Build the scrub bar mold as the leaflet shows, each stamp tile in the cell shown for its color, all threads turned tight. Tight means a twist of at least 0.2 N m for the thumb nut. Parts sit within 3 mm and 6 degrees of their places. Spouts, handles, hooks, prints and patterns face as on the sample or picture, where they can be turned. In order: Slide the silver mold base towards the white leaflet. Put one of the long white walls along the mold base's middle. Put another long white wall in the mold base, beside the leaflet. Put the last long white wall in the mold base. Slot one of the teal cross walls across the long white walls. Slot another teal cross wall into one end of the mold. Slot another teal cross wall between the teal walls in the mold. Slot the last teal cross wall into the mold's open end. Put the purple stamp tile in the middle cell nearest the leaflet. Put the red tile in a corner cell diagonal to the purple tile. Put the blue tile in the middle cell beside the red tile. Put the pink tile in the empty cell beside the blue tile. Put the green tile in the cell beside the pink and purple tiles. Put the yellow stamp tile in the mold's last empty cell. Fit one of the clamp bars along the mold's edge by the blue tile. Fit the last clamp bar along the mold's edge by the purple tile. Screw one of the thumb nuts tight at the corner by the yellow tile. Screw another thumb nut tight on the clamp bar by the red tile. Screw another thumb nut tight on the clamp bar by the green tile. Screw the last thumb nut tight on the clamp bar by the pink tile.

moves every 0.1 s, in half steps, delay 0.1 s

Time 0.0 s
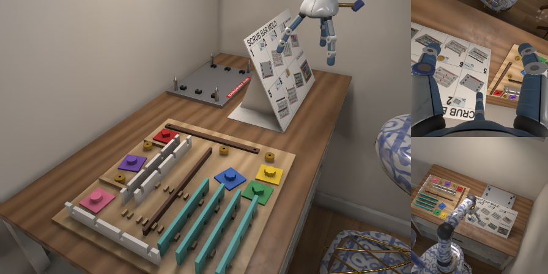C536 R570572446500600500436500423142t500418647i571541647m429541647e635482404

hold
R500494500
R500480500e500482500
R500464500e500464500
R500454500e500456500
R500452500e502458499
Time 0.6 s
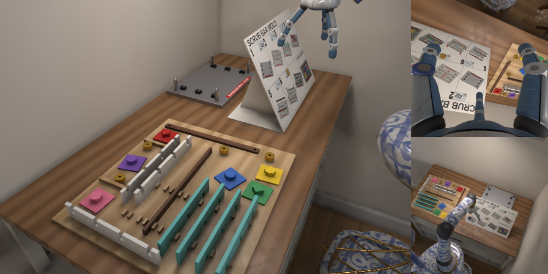C536 R570566446500600500436500423142t500418647i571541647m429541647e635478404

R500454500e502460499
R500464500e500462500
R500476500e496464502
hold
hold
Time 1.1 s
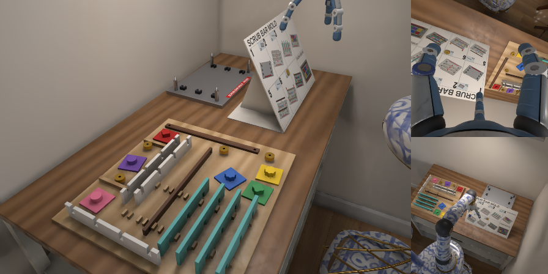C536 R570556446500600500436500423142t500418647i571541647m429541647e635467404

hold
hold
hold
B501502501
B507508506
B516518513
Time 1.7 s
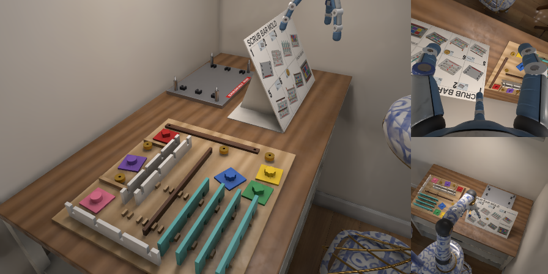C536 R570557446500600500436500423142t500418647i571541647m429541647e635467403

B524528520
B530536525
B534542529
B537545531
B537545531
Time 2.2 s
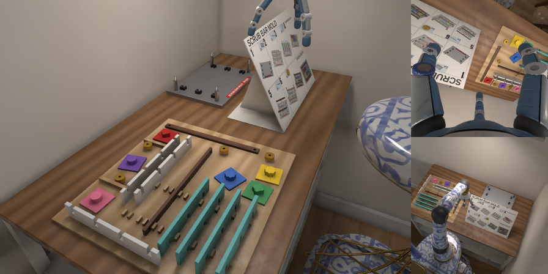C536 R544557434500600500442500418142t500418647i571541647m429541647e612467397

B535543530
B531537526
B524529521
B516520514
B508510507
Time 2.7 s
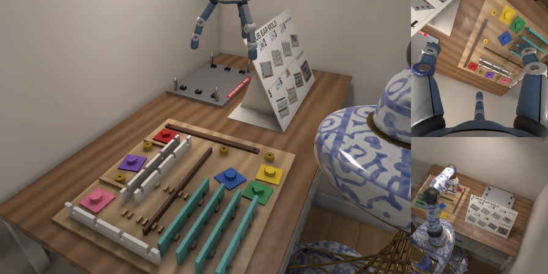C536 R511557415500600501451501413142t500418647i571541647m429541647e583467385

hold
hold
hold
hold
hold
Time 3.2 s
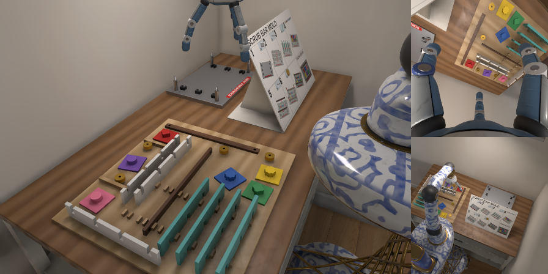C536 R508557413500600500452500412142t500418647i571541647m429541647e580467384

hold
R493498512500506500500t500504500i497498500m503498500
R486498526500512500500t500509500i492495500m508495500
R480500538500518500500t500512500i490494500m510494500
R478498546500522500500t500510500i491495500m509495500
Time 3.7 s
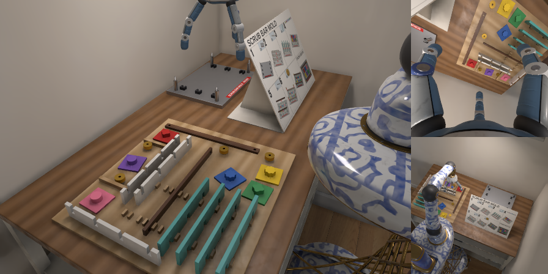C536 R507557415500600500448501414139t500422647i567539647m433539647e578467385

R478498548500524500500t500508500i491495500m509495500
R478500548500524502500t500506500i491495500m509495500
R480500548500524502500t500505500i491495500m509495500
R484500547500522500500t500506500i491495500m509495500
R484500547500522500500t500507500i491495500m509495500
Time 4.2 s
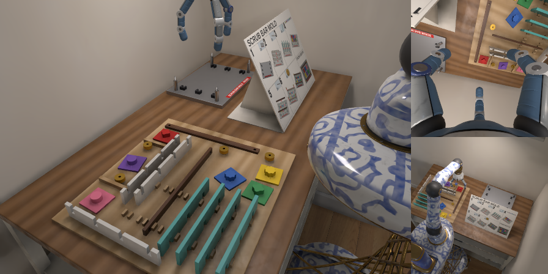C536 R501556429500600500430500428108t500436647i553530647m447530647e569471390

R487498548502524501500t500507500i490495500m510495500
R489498550502524501500t500508500i490495500m510495500
R491500547500522500500t500508500i490494500m510494500
R491500547500524500500t500508500i490494500m510494500
R493500549500524500500t500508500i490493500m510494500
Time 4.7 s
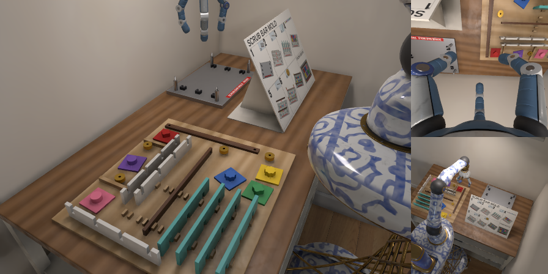C536 R497556442500600500416500446080t500447647i539523647m461523647e562476396

R497500548500522502500t500510500i489493500m511493500
R499502549500522502500t500512500i489493500m511493500
R499506549500524500500t500512499i488494499m511493499
R499510549500524500500t500513499i488494499m512493499
R501514549500522500500t500513500i489494500m511494500
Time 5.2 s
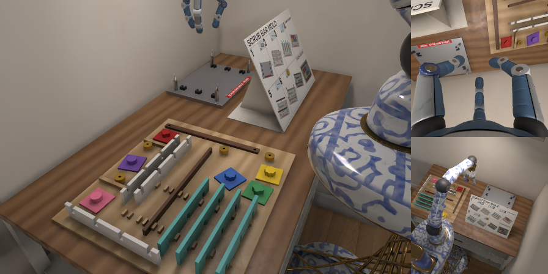C536 R496557456500600500406500466046t500462647i524514647m476514647e557482403

R506518550502522500500t500512500i491495500m510495500
R508524550502524501500t500512500i496497500m505498500
R508530550500524502500t500512500i497498500m504498500
R509538549500522500500t500503499i494497498m505497498
R511548547500520500500t500510494i483490490m517490490
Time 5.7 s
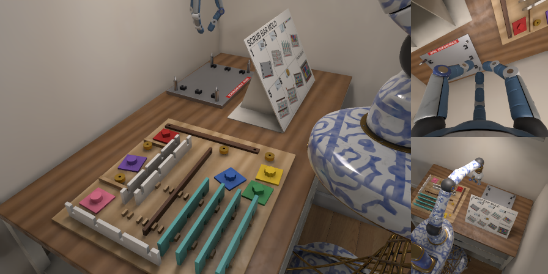C536 R497563470500600500401500488016t500481647i513507647m488508647e553488411

R509552539500518502500t500504500i499500500m500499500
R510556535502516500500t500508498i493496496m507496496
R509558529502514500500t500513494i483492488m517492488
R506562525500512502500t500499502i504503502m496503502
R507564519500508500500
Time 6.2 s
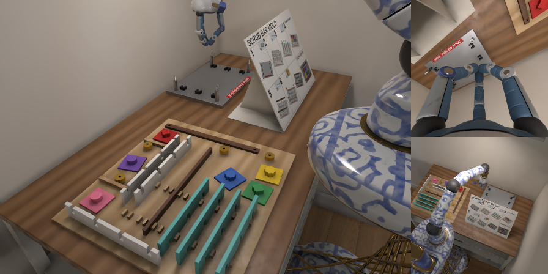C536 R500578480500600500400500505000t500491644i506502644m494502644e550496418

R506564515500506500500
R503564512502506500500t500498501e484528510
R504564509502504500500e483528508
R501562506500502502500e488526511
R501558504500502502500
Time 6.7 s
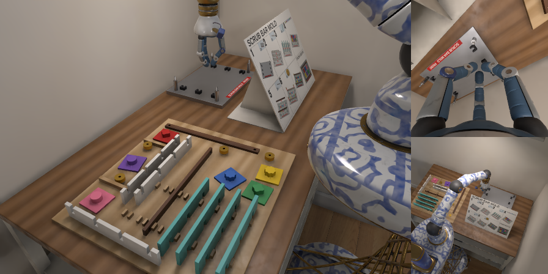C536 R501597484501600500401501512009t500487647i511506646m489506646e546505423

R500544502
R500528500
R500512500
hold
R502500500
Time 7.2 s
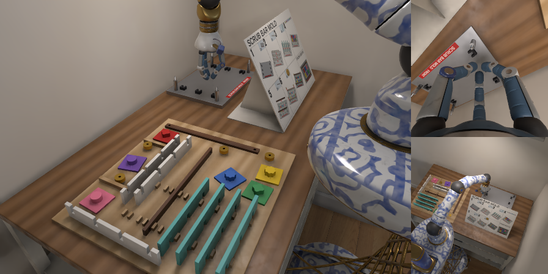C536 R501607485500600500401500512009t500487647i511506646m489506646e544509425

hold
R500502500
R502518501
R504534501
R504544501500498500500
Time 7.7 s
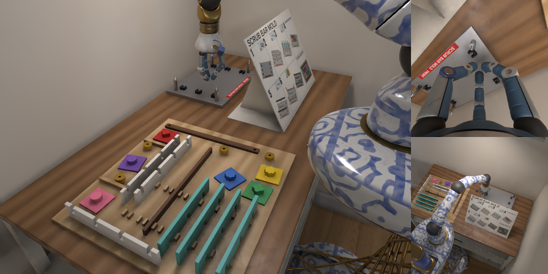C536 R502609485500600500401500512009t500487647i511506646m489506646e544510425

R502548500
R500546498500500500500
R499538494
R498522490
R496506484
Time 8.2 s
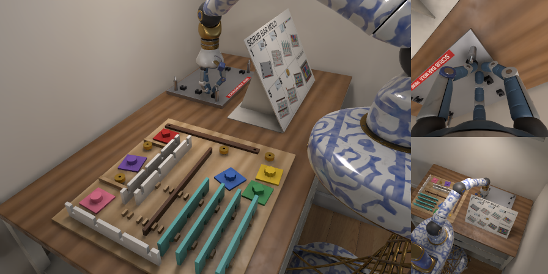C536 R502621485500600500401500512009t500487647i511506646m489506646e542516427

R496498482
R497498480
R496500476
R496500472
R494500466
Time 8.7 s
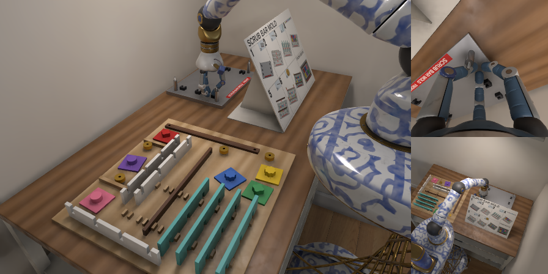C536 R502622482500600500401500511009t500488646i511506646m489506646e542514426

R494502465
R496508464t500495502
R495506460t500493503
R494506456500506500500t500492503
R493506454t500490504
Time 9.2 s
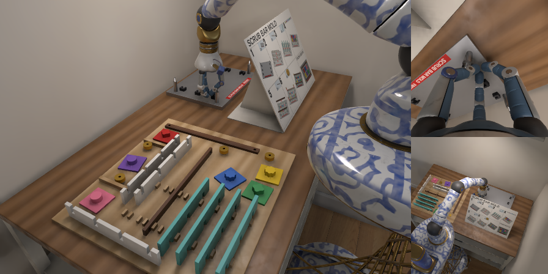C536 R501621479500600500400500510006t500492644i511506646m489506646e541512424

R493508452t500490504
R493508452t500490504
R490508451
R491508451t500491504
R491508451
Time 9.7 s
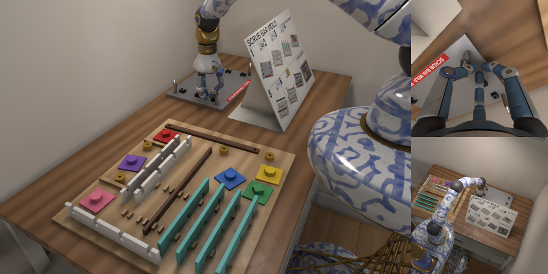C536 R500621475500600499400500509009t500487646i511506646m489506646e541510422

R492508450502506500500t500493503
R493510452502504500500
R493510452502504500500t500496502
R493510452502502500500
R493510452502502500500t500498501
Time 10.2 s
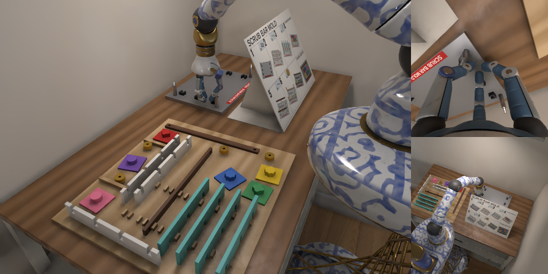C536 R499621470500600499400500506012t500484648i511506646m489506646e540509419

R495510454502504501500t500499500
R496508456502504501500
R496508456502504501500t500499500
R502510463502502501500t500496501
R503504487503500503500t500499500
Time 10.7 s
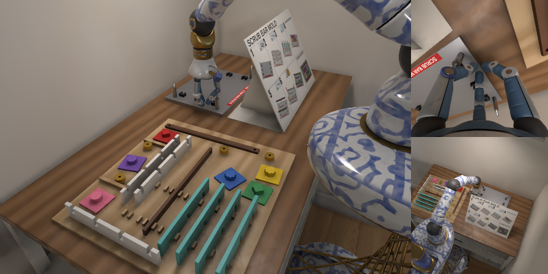C536 R497622462501600498400501501010t500486647i511506646m489506646e539507416

R501500494502498502500t500503499
R498498492502496500500
R500498492500496500500
R502500491500494500500
R502500491500494500500
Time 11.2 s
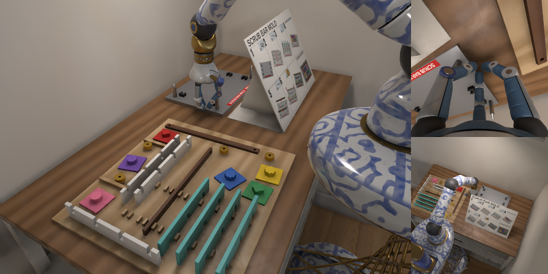C536 R498622460500600500400500498010t500487647i511506646m489506646e540505414

R500500492500494500500
R500500492500494500500
R502500491500494500500
R502500491500494500500
R502498491500494500500
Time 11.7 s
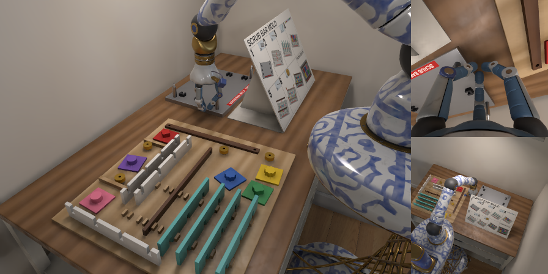C536 R498622458500600500400500492009t500487647i511506646m489506646e540504414

R502498491500494500500
R502500491500494500500
R502500491500494500500
R502500491500494500500
R503500493500494500500
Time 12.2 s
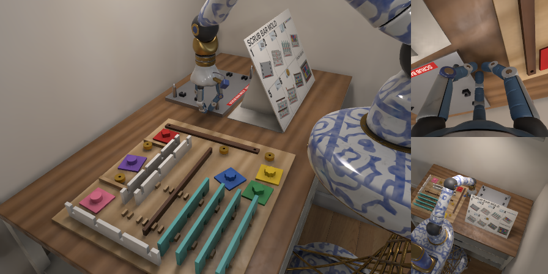C536 R499622455500600500401500486009t500487647i511506646m489506646e541503413

R504500493500494500500
R504500491500494500500e498496492
R502500491500494500500e496498493
R503500493500494500500
R504500491500494500500
